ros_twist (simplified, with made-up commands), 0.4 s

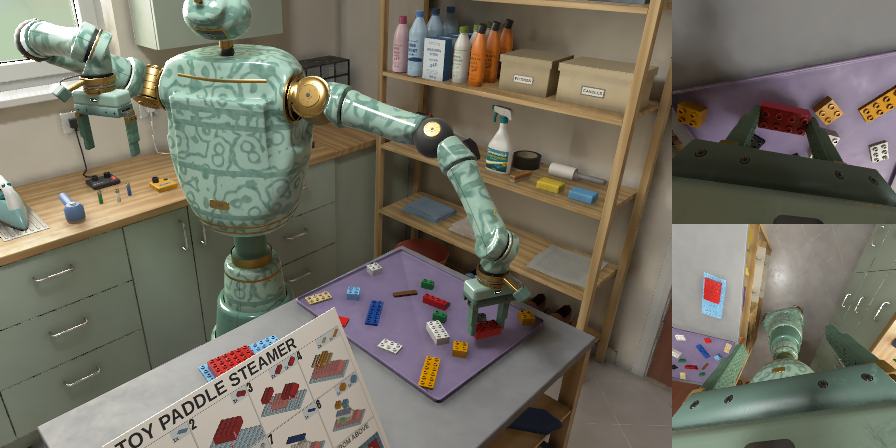R 403 -83 446, 0 0 -100, 0 -100 0, 110. L 235 727 54, 1 0 -100, 62 -79 0, 63. Base. Camera 1313 772 838, -83 -31 -45, -35 94 -1

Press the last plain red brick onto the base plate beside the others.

right_twist: {linear: {x: 0.000, y: 0.000, z: 0.000}, angular: {x: 0.00, y: 0.00, z: 0.00}}
right_gripper: {position: 0.110}
left_twist: {linear: {x: 0.107, y: -0.235, z: 0.024}, angular: {x: -0.01, y: 0.01, z: -0.66}}
left_gripper: {position: 0.053}
cmd_vel: {linear: {x: 0.000, y: 0.000}, angular: {z: 0.000}}
